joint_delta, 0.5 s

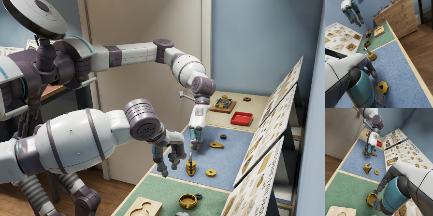R joints 113 45 -77 96 -75 66 148, 750 -87 154, 1 1 -100, 17 98 2, 11, tips 21 36 153, 23 80 155, 8 55 93. L joints 109 71 -90 110 106 -49 -39, 653 288 23, 1 -1 -100, -37 93 -2, 30, tips 24 -23 134, 25 -93 136, 9 -54 92. Torso joints 399. Camera 1203 -790 726, -51 76 -40, 84 54 -5

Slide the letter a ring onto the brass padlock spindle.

R500500500500500500500501t500500500i500500500m501500500 L497503498503493506508501t500500500i500500500m500500500
